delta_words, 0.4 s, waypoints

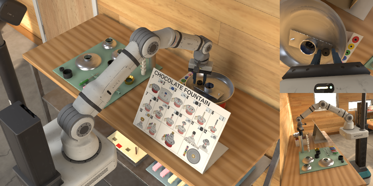R 253 1269 1424, 1 100 0, -96 1 29, 35. Base. Camera 1384, -2 68 73, 100 3 0

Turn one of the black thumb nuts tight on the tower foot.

R right 0 ccw 55
